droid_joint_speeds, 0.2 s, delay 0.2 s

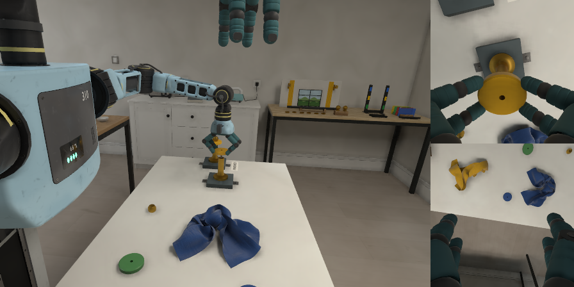R joints 156 22 -119 77 147 -107 -42, 396 -112 502, 0 0 -100, 0 100 0, 112, tips 19 -66 131, 19 66 131, -19 66 131, -19 -66 131. L joints 107 81 -115 98 -89 82 -6, 438 443 123, 0 0 -100, 92 -38 0, 39, tips 19 27 113, 19 -28 113, -19 -28 113, -19 28 113. Torso joints 690. Base. Camera 331 -474 475, 8 94 -32, 100 -8 3

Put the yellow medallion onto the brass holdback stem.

[0.00, 0.00, 0.00, 0.00, 0.00, 0.00, 0.00, 0.00, 0.000, 0.000, 0.000, 0.000, 0.000, 0.000, 0.000, 0.000, 0.000, 0.000, 0.000, 0.000, -0.05, -0.01, -0.02, -0.01, -0.01, -0.07, 0.00, 0.78, 0.000, 0.000, 0.000, 0.000, 0.000, 0.000, 0.000, 0.000, 0.000, 0.000, 0.000, 0.000, 0.000, 0.000, 0.000, 0.00]
